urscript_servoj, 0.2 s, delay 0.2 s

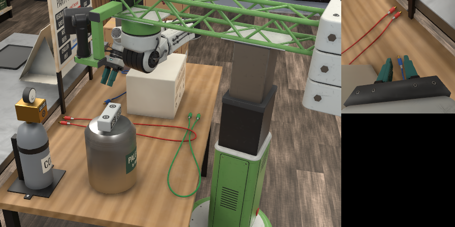R joints 100 90 -102 119 119 -66 114, 645 -224 105, 7 57 -82, 97 -23 -8, 32. Torso joints 374. Base. Camera -383 1260 1016, 36 -78 -52, -90 -44 3
servoj([1.7467, 1.5758, -1.7818, 2.0795, 2.0705, -1.1553, 1.9846])
rq_move(167)
set_torso([0.374])
set_base([0.000, 0.000, 0.0000])

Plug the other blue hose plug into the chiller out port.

servoj([1.7282, 1.5506, -1.8088, 2.0615, 2.0494, -1.1585, 1.9656])
set_base([0.000, 0.000, -0.0002])
